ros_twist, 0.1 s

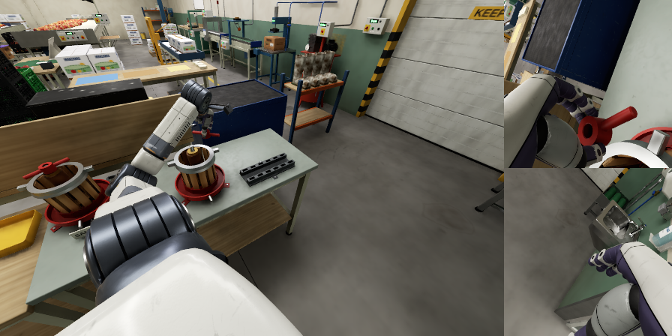R 491 -426 549, 0 0 -100, 100 0 0, 96, tips 15 -12 123, 21 106 124, 4 106 125, -13 107 122, -28 104 102. L 381 694 252, -17 17 -97, -69 -72 -1, 28, tips 15 -24 124, 24 -67 125, 6 -67 125, -10 -42 56, -22 -42 51. Head 50 43. Camera 104 64 649, 48 56 -68, 76 -65 0

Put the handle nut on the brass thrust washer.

right_twist: {linear: {x: 0.000, y: 0.001, z: 0.000}, angular: {x: 0.00, y: 0.00, z: 0.00}}
right_gripper: {position: 0.096}
right_thumb: {thumb_x: 0.000, thumb_y: 0.000, thumb_z: 0.000}
right_index: {index_x: 0.000, index_y: 0.000, index_z: 0.000}
right_middle: {middle_x: 0.000, middle_y: 0.000, middle_z: 0.000}
right_ring: {ring_x: 0.000, ring_y: 0.000, ring_z: 0.000}
right_little: {little_x: 0.000, little_y: 0.000, little_z: 0.000}
left_twist: {linear: {x: -0.191, y: -0.071, z: 0.097}, angular: {x: 0.01, y: -0.02, z: -0.51}}
left_gripper: {position: 0.013}
left_thumb: {thumb_x: 0.000, thumb_y: 0.000, thumb_z: 0.000}
left_index: {index_x: 0.000, index_y: 0.000, index_z: 0.000}
left_middle: {middle_x: 0.000, middle_y: 0.000, middle_z: 0.000}
left_ring: {ring_x: 0.000, ring_y: 0.000, ring_z: 0.000}
left_little: {little_x: 0.000, little_y: 0.000, little_z: 0.000}
head: {pan: 0.00, tilt: 0.00}
